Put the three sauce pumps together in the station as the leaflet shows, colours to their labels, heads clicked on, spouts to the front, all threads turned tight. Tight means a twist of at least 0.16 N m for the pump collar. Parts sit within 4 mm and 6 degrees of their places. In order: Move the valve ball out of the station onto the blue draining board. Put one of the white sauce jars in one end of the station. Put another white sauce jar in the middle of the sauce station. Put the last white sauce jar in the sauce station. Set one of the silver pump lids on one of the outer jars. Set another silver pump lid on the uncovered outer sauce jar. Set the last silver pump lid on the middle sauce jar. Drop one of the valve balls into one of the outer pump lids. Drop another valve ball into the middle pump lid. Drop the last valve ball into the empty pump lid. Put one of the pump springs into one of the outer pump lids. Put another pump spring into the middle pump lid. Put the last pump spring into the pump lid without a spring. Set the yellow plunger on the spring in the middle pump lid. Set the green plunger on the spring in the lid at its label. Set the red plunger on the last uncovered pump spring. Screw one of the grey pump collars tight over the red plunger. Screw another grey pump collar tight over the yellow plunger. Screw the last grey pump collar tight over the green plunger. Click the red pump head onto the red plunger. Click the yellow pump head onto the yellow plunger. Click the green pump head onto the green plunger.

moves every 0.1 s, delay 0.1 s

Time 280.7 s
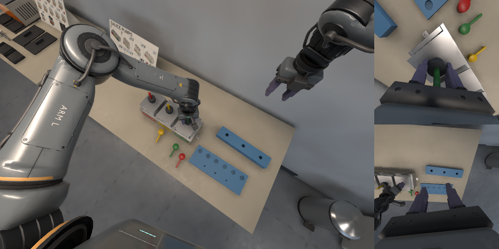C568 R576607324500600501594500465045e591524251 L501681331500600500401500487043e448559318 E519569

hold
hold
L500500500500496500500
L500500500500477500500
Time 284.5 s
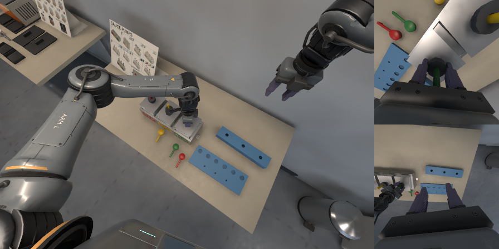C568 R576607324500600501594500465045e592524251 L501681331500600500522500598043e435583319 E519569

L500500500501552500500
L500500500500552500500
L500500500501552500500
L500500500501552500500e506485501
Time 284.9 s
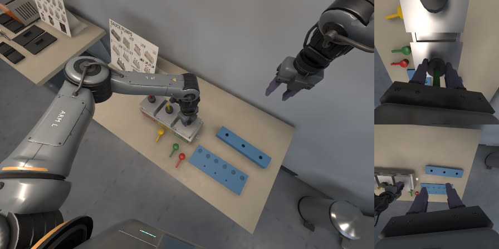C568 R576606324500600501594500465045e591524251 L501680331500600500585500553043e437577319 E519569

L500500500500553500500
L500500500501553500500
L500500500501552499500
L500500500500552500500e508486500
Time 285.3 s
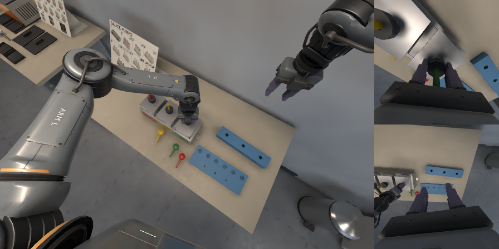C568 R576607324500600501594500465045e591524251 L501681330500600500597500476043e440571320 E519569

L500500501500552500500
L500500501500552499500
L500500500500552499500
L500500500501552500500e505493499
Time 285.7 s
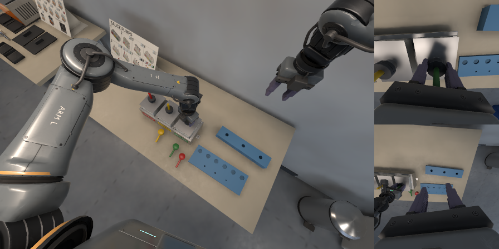C568 R576606324500600501594500465045e591524251 L501681331500600500550500414043e444565319 E519569

L500500500501553500500e500500500
L500500500500553500500e497503501
L500500501500552500500
L499500501500552500500e498499501
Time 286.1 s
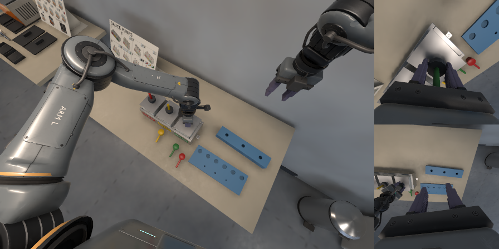C568 R576607324500600501594500465045e591524251 L501681331500600500473500404043e444565319 E519569

L499500501500549500500
L500500501500532500500
hold
hold
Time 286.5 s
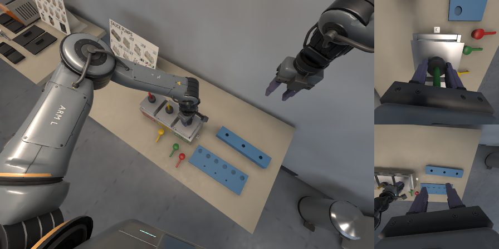C568 R576606324500600501594500465045e591524251 L501681331500600500428500430042e444564319 E519569

hold
L501500500500505499512
hold
L501500500500504500500
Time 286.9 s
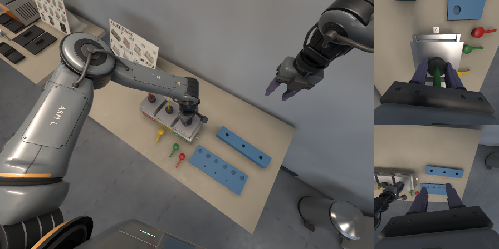C568 R576606324500600501594500465045e591524251 L501681331500600500427500431042e444564319 E519569

hold
hold
L499500500
hold
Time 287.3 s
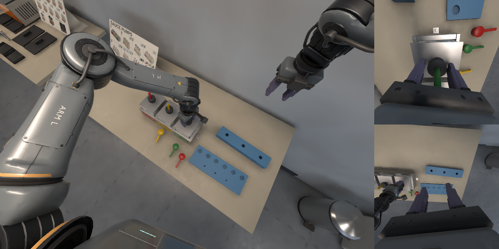C568 R576606324500600501594500465045e591524251 L501681331500600500425500433054e445564319 E519569

hold
L500488500
L500475500
L500467501
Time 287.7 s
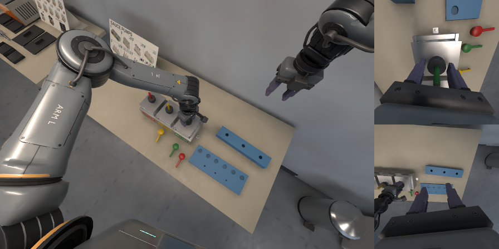C568 R576606324500600501594500465045e591524251 L501675331500600500425500434054e443560319 E519569

L499466499500499500500
L499466496500495500500
L498469490500491500506
L495479474500483500500
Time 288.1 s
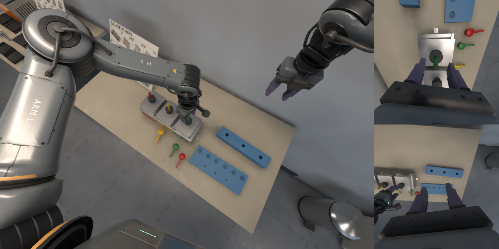C568 R576606324500600501594500465045e591524251 L500661329501600500430501428054e438551318 E519569

L491492460499475500500
L490509455499472500500
L491523458500471500500
L493532463500471500500
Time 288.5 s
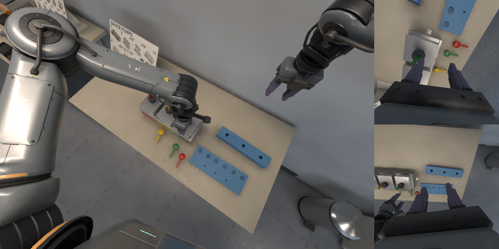C568 R576606324500600501594500465045e591524251 L496663311501600500464501407060e434555319 E519569

L494538469499471500500
L495542473499471500500
L495544476500471500500
L495545478500472500500
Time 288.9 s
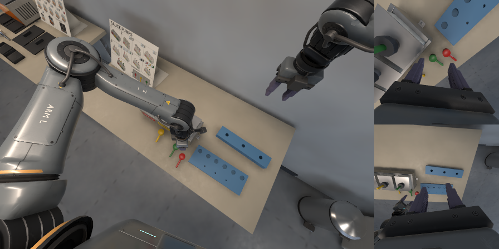C568 R576606324500600501594500465045e591524251 L494681298500600500508500400060e436571320 E519569

L496545479500472500500e507537496
L497544482500473500500
L497541486500475500500
L497533492500480500500
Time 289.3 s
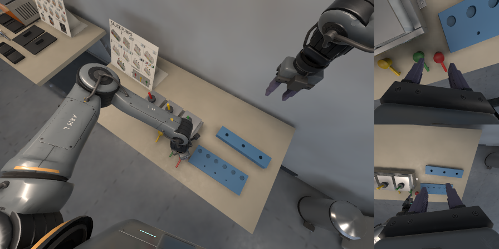C568 R576606324500600501594500465045e591524251 L492701290500600500547500412060e438588317 E519569

L499523496500486500500
L500511499
hold
L500500500500500500500
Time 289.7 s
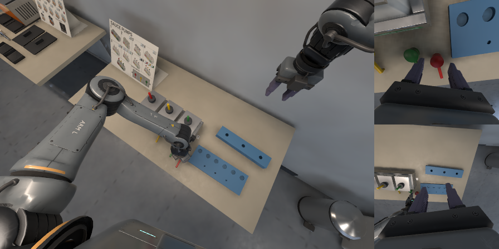C568 R576606324500600501594500465045e591524251 L492707289500600500558500419060e438593316 E519569

L500500500
hold
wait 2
L500511499501500500492
L500522498501501499490
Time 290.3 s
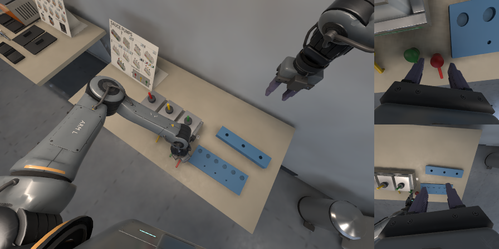C568 R576606324500600501594500465045e591524251 L492709289500600500558500419060e438594315 E519569

L500524498
L500519500
L500510501500500500500
L500503500
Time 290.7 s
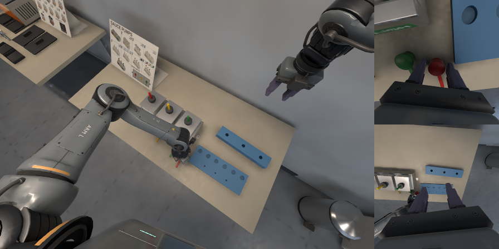C568 R576606324500600501594500465045e591524251 L492717289500600500557500418050e439599314 E519569

hold
L500500500500500500476
hold
hold
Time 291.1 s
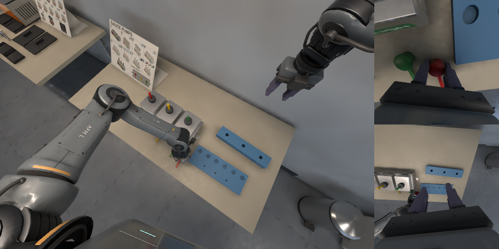C568 R576606324500600501594500465045e591524251 L492717289500600500557500418036e439600313 E519569

hold
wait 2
L500486501
L498471503
L493462512e488472510
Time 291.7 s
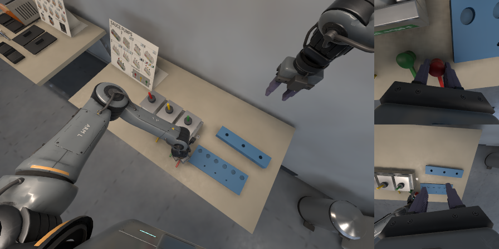C568 R576606324500600501594500465045e591524251 L491711289501600501557500418036e438596315 E519569

L488460519500501501500e482466511
L484462527e476466509
L480466532499501500500
L478469535499502500500
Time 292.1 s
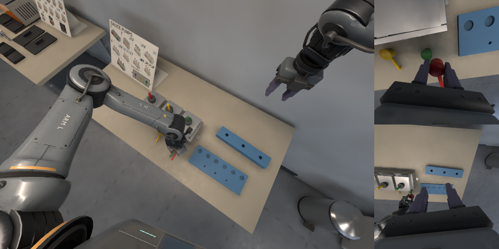C568 R576607324500600501594500465045e592524251 L485694301501600500556500417036e427582319 E519569

L477472537
L478474538
L478474539500501501500
L477473538
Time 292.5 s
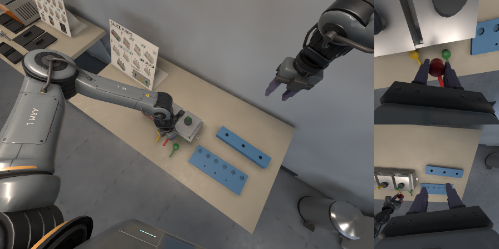C568 R576607324500600501594500465045e592524251 L475682317500600500555500416036e414571319 E519569

L478473537500501500500
L477474538
L477474538500501500500e483481494
L478473538e486480494
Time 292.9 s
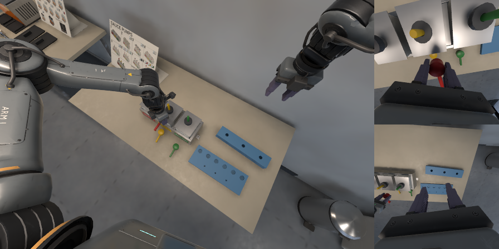C568 R576607324500600501594500465045e592524251 L465670334500600500553500415036e405562316 E519569

L478473538500501500500
L477473538500502500500
L477474538
L478477537
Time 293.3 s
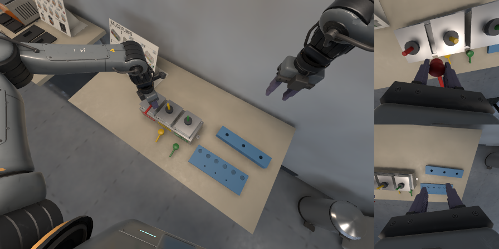C568 R576606324500600501594500465045e591524251 L455658351501600500552499414036e400555314 E519569

L479481535500501501500
L483490527
L489498519
L495502509
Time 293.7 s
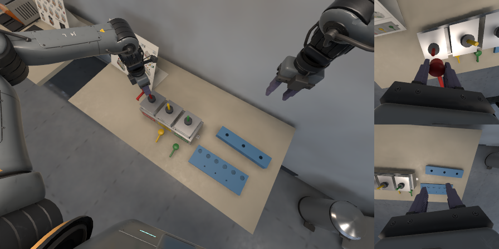C568 R576606324500600501594500465045e591524251 L448652364500600499551500414036e402554314 E519569

L499501503
hold
hold
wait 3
L503508503
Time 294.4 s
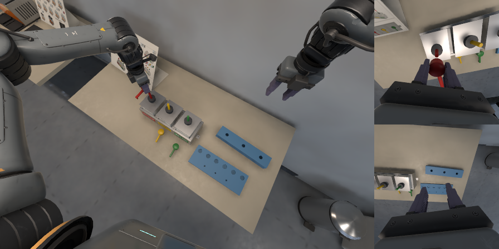C568 R576606324500600501594500465045e591524251 L448653365500600500551500414036e402554314 E519569

L506516505501501500500
L506519503
L502518501
L500515500
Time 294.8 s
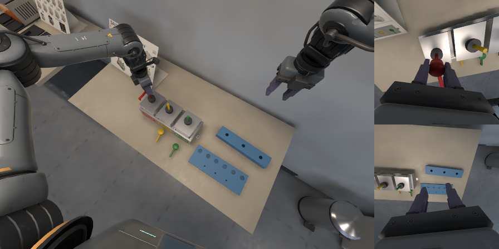C568 R576606324500600501594500465045e591524251 L450660366500600500550500413036e406558316 E519569

L500511500
L500506500
L499504500
hold
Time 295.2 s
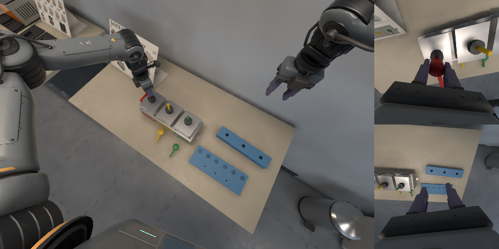C568 R576606324500600501594500465045e591524251 L450663366500600501550501413036e406559316 E519569

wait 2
L500507499
L500510499
L500511499
L500513498e498511501
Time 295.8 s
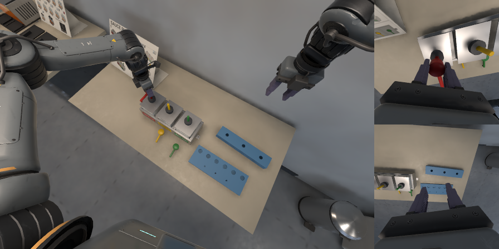C568 R575606324500600501594500465045e591524251 L450663366500600500550500413036e407560316 E519569

L500516498
L499518498
hold
L499514498
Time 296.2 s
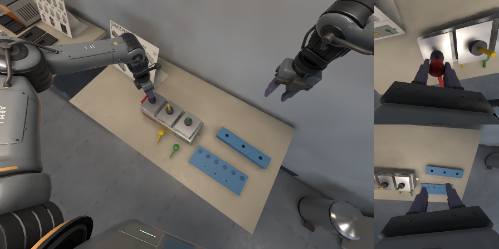C568 R575608324500600501594500465045e592525251 L450666366500600500550500413036e406564316 E519569

hold
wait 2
L499507498
L499502498500500500516
L499500498
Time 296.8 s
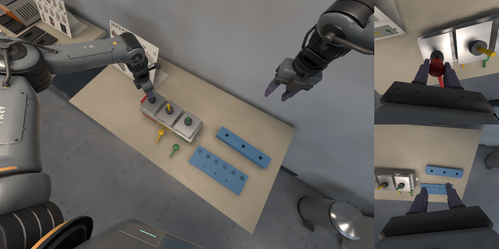C568 R576607324500600501594500465045e592525251 L450666366500600500550500413036e406563316 E519569

hold
L500500500
hold
hold
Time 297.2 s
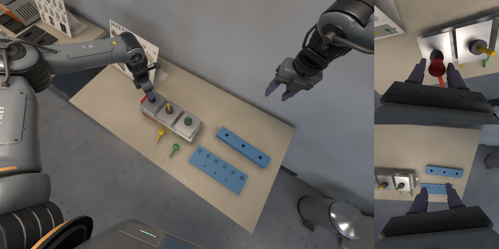C568 R576607324500600501594500465045e592525251 L450666366500600500550500413052e406563316 E519569

hold
hold
L500488500
L500474498500499500508
L502467492501496499500
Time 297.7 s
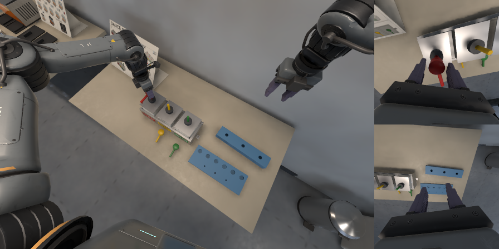C568 R576607324500600501594500465045e592525251 L450660366500600500551500414052e404560316 E519569

L505468482502492498500
L508480471502487497500
L510493465502484497500
L510502463502483497500
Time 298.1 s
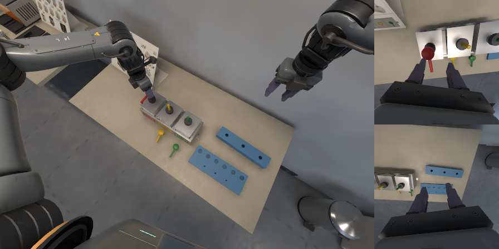C568 R576607324500600501594500465045e592525251 L453651354504600504565501424053e394557311 E519569

L510509464502483497500
L509523468502485497500
L508536472503487497500e494516498
L507543474503488497500e498518500
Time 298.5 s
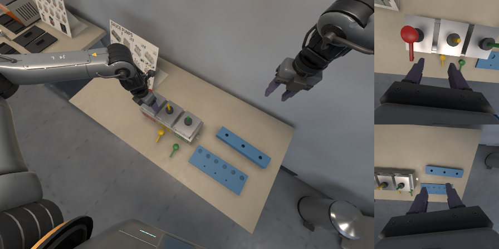C568 R576607324500600501594500465045e592525251 L456660340507599510581500441060e389562309 E519569

L506543475503489498500
L506544477503489498500
L506546479503490498500
L504547486502494499500
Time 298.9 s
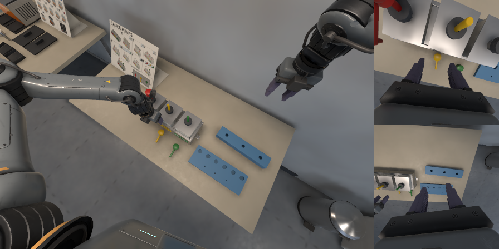C568 R576607324500600501594500465045e592524251 L459680330507599515590500456060e391573310 E519569

L502548493501497500500e514524505
L500548498
L500544500
L500534499
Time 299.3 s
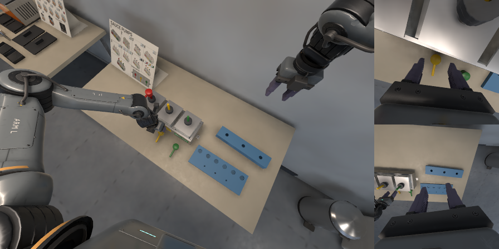C568 R576606324500600501594500465045e591524251 L459700328507598516591500459060e397584312 E519569

L500523500
L499512501
hold
hold
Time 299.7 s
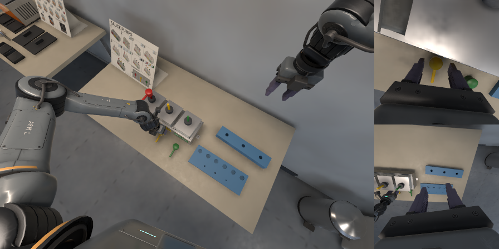C568 R576606324500600501594500465045e591524251 L459707328507598516591500458060e399587312 E519569

hold
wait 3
L500511499500500500492
L500522499499501500490
L500524498
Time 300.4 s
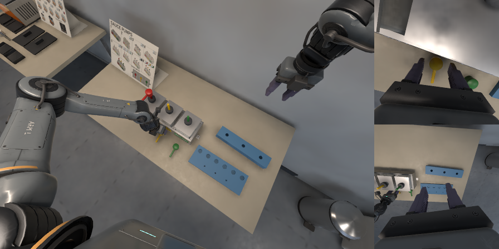C568 R576606324500600501594500465045e591524251 L459710328507598516591500458060e401590312 E519569

L500519500
L500511500
hold
hold
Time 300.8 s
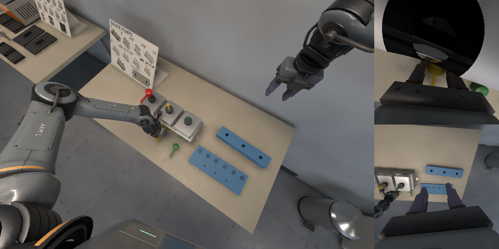C568 R576606324500600501594500465045e591524251 L459717327507599515591500457050e402593311 E519569

L499499501500500500476
hold
L500500500
hold
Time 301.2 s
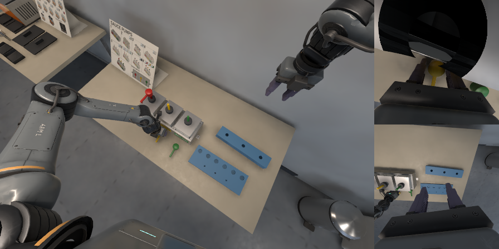C568 R576606324500600501594500465045e591524251 L459717327507599515591500457037e402593311 E519569

hold
hold
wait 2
L500485500e496489502
L500469500500501499500e489479502
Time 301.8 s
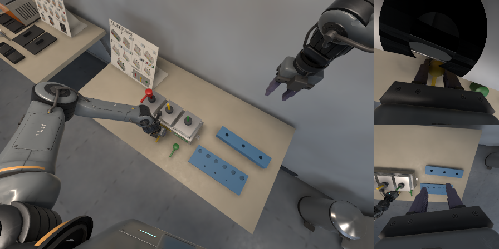C568 R576606324500600500594500465045e591524251 L459714327507599515590500457036e401591312 E519569

L500456501501503500500
L499449500500504500500
L501445501500503500500
L502445503500503500500
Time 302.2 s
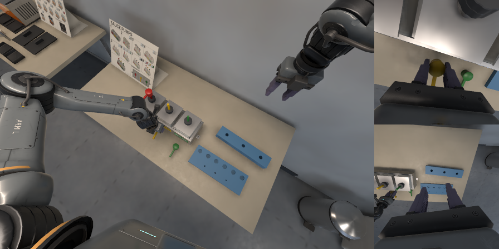C568 R576606324500600501594500465045e591524251 L459692328509598516588500453036e394579311 E519569

L506446506500504500500e492470499
L509448510499504500500e499470501
L512450517499503501500
L516453521500504501500
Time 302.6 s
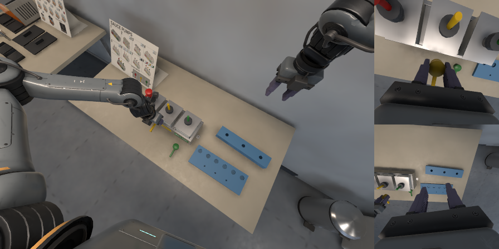C568 R576607324500600501594500465045e592524251 L463669332510598515586500449036e392567311 E519569

L520458525500504500500
L521464526500503500500
L518476524500502500500
L514488518500502500500
